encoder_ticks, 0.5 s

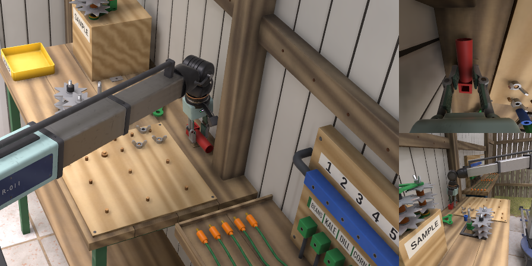R joints 64 85 194 195 -3 -78 113, 417 -790 -2, 0 -12 -99, -5 99 -12, 27. Torso joints 665. Base. Camera -866 -1 1184, 67 -41 -62, -46 -88 10
2780,3010,194,195,2015,1160,3335,27,665,0,0,2048

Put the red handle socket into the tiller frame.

2750,3054,186,187,2031,1121,3199,14,665,0,0,2048
